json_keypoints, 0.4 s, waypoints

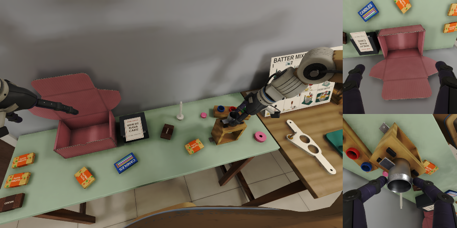R 396 -367 167, 26 27 -93, -68 73 2, 47, tips 0 -32 145, 0 32 146. L 437 249 333, 34 -3 -94, 8 100 0, 126, tips 0 75 146, 0 -74 147. Base. Camera 88 -21 691, 59 -16 -80, -26 -97 0
{"right": {"points": [364.5, -398.3, 278.4, 418.7, -390.9, 166.5, 373.1, -342.2, 167.5], "thumb": [0.0, -31.8, 145.4], "index": [0.0, 31.5, 146.4]}, "left": {"points": [396.8, 252.0, 445.8, 443.0, 321.7, 332.9, 431.4, 176.1, 332.8], "thumb": [0.0, 74.6, 146.0], "index": [0.0, -74.1, 146.5]}, "base": [0.0, 0.0, 0.000]}

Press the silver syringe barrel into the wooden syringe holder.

{"right": {"points": [365.0, -398.4, 278.6, 415.8, -387.2, 166.7, 376.9, -345.7, 167.7], "thumb": [0.0, -28.4, 146.5], "index": [0.0, 24.1, 146.7]}, "left": {"points": [396.8, 252.0, 445.7, 442.9, 321.6, 332.8, 431.3, 176.0, 332.7]}}
